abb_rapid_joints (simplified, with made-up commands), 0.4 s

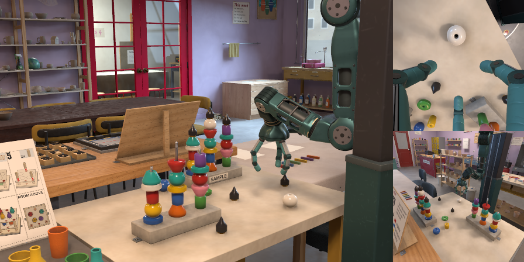R joints -27 -10 125 -41 -104 -112, 325 45 141, 0 0 -100, -57 82 0, 81, tips 0 -49 153, 42 24 152, -43 25 153. Torso joints 783. Base. Camera -886 930 549, 88 -44 -19, -45 -89 -1
MoveAbsJ [-26.9,-10.0,124.5,-40.8,-103.6,-111.8], v10, fine, tool0;
g_MoveTo 80.9;
Set_thumb [0.0,-48.7,152.5];
Set_index [41.9,24.2,152.3];
Set_middle [-42.5,24.5,152.6];
Set_torso [783.5];
Set_base [0.0,0.0,0.0];

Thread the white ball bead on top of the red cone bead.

MoveAbsJ [-16.1,-14.5,114.6,-40.1,-95.3,-100.0], v300, fine, tool0;
g_MoveTo 81.0;
Set_thumb [0.0,-48.3,152.7];
Set_index [41.9,24.1,152.5];
Set_middle [-42.6,24.5,152.7];
Set_base [0.1,0.0,0.0];
